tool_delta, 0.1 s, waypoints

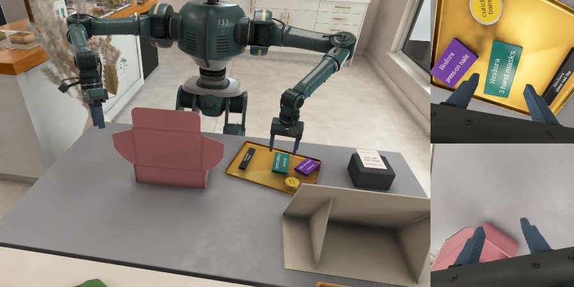R -383 537 899, 12 94 -32, -56 33 76, 60. L 274 647 930, 0 100 1, -96 0 27, 75. Base. Camera 720, 2 56 83, 100 -3 0

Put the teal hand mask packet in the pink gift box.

R501500500500500500500 L499498502500500501501 B499501500
